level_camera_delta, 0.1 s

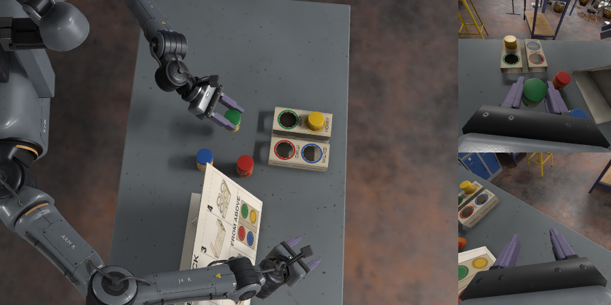R 233 1850 425, 54 71 46, 65 0 -76, 60. L 58 1857 790, 77 54 -32, -39 0 -92, 43. Base. Camera 1965, 2 94 35, 100 -2 0

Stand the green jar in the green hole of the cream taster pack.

R500500500 L545499508500495500490 B500500500
